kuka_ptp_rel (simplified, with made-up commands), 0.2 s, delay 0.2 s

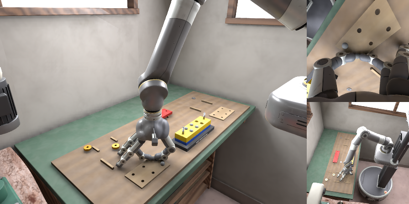R joints -25 50 15 112 -37 26 9, 447 294 21, 0 0 -100, 67 75 0, 9, tips 0 -18 157, 30 117 164, 0 14 159, -30 120 161. Torso joints 824. Base. Camera -1 708 516, 67 -62 -40, -68 -73 0

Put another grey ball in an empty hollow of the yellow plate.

PTP_REL {A1 2.43, A2 -4.22, A3 1.97, A4 2.12, A5 0.70, A6 2.69, A7 -2.64}
GRIP(0.0)
SET_thumb({thumb_x 0.0, thumb_y 1.2, thumb_z 0.5})
SET_index({index_x 0.0, index_y -1.5, index_z 0.7})
SET_middle({middle_x 0.0, middle_y -1.3, middle_z -0.4})
SET_ring({ring_x 0.0, ring_y -4.4, ring_z 2.9})
